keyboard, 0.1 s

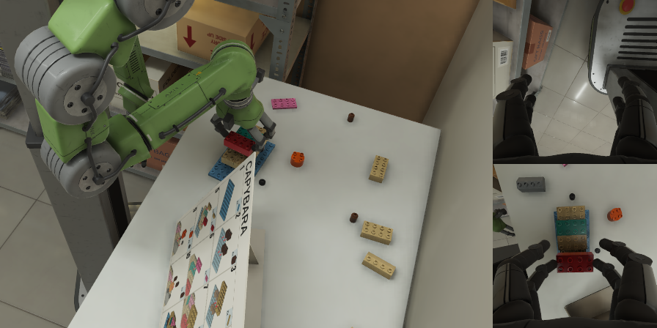R 50 898 782, 13 97 22, 87 -1 -49, 75, tips 18 -45 147, 18 45 147, -18 37 147, -18 -38 147. L -252 1290 1069, -9 99 12, 8 13 -99, 126, tips 18 74 147, 18 -74 147, -18 -74 147, -18 74 147. Base. Camera 1815, 5 79 61, 100 -6 0

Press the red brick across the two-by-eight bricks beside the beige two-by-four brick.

R> a1 f4
